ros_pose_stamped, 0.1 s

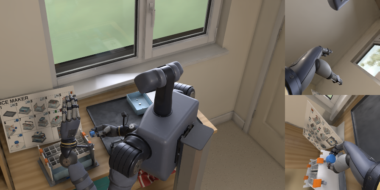R 517 -113 104, 44 90 0, 84 -41 -35, 25, tips 15 25 124, 24 65 125, 7 65 125, -10 43 56, -22 41 51. L 392 168 589, 73 -49 47, 56 4 -83, 96, tips 15 12 123, 21 -106 124, 4 -106 125, -13 -107 122, -28 -104 102. Base. Camera -402 930 1532, 39 -66 -64, -85 -53 3
right_pose: {position: {x: 0.5168, y: -0.1125, z: 0.1045}, orientation: {x: -0.657, y: -0.263, z: -0.524, w: 0.473}}
right_gripper: {position: 0.0254}
right_thumb: {thumb_x: 0.0155, thumb_y: 0.0249, thumb_z: 0.1239}
right_index: {index_x: 0.0235, index_y: 0.0654, index_z: 0.1253}
right_middle: {middle_x: 0.0066, middle_y: 0.0653, middle_z: 0.1253}
right_ring: {ring_x: -0.0101, ring_y: 0.0433, ring_z: 0.0557}
right_little: {little_x: -0.0218, little_y: 0.0414, little_z: 0.0513}
left_pose: {position: {x: 0.3923, y: 0.1675, z: 0.5888}, orientation: {x: -0.160, y: 0.490, z: -0.675, w: 0.527}}
left_gripper: {position: 0.0960}
left_thumb: {thumb_x: 0.0151, thumb_y: 0.0120, thumb_z: 0.1231}
left_index: {index_x: 0.0211, index_y: -0.1057, index_z: 0.1242}
left_middle: {middle_x: 0.0040, middle_y: -0.1062, middle_z: 0.1253}
left_ring: {ring_x: -0.0125, ring_y: -0.1069, ring_z: 0.1216}
left_little: {little_x: -0.0281, little_y: -0.1044, little_z: 0.1022}
base: {forward: 0.0000, left: 0.0000, turn_left: 0.000}

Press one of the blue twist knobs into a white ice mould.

right_pose: {position: {x: 0.5173, y: -0.1116, z: 0.1053}, orientation: {x: -0.658, y: -0.264, z: -0.524, w: 0.473}}
right_gripper: {position: 0.0108}
right_thumb: {thumb_x: 0.0172, thumb_y: 0.0441, thumb_z: 0.1184}
right_index: {index_x: 0.0226, index_y: 0.0559, index_z: 0.1221}
right_middle: {middle_x: 0.0060, middle_y: 0.0558, middle_z: 0.1209}
right_ring: {ring_x: -0.0102, ring_y: 0.0436, ring_z: 0.0554}
right_little: {little_x: -0.0214, little_y: 0.0414, little_z: 0.0514}
left_pose: {position: {x: 0.3925, y: 0.1677, z: 0.5887}, orientation: {x: -0.160, y: 0.490, z: -0.675, w: 0.527}}
base: {forward: 0.0000, left: -0.0001, turn_left: 0.000}
